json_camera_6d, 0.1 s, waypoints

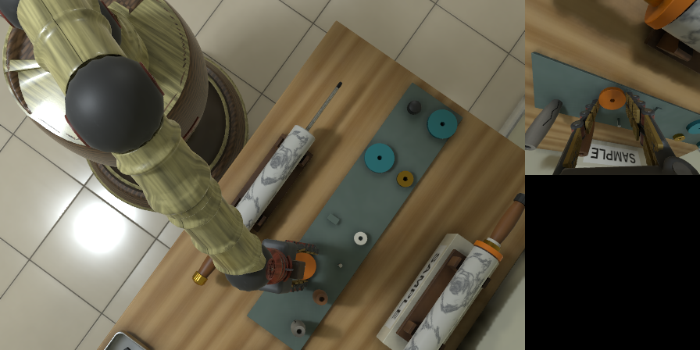R 82 186 1305, 38 14 92, 16 -98 8, 54. Base. Camera 1352, -1 -9 -100
{"arm": {"position": [0.082, 0.186, 1.305], "rotation": [-0.913, -0.114, 0.392, 0.158, -0.984, 0.081], "gripper": 0.054}, "base": [0.000, 0.000, 0.000]}

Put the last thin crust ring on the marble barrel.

{"arm": {"position": [0.082, 0.186, 1.294], "rotation": [-0.913, -0.111, 0.392, 0.157, -0.984, 0.089], "gripper": 0.047}, "base": [0.000, -0.001, 0.000]}
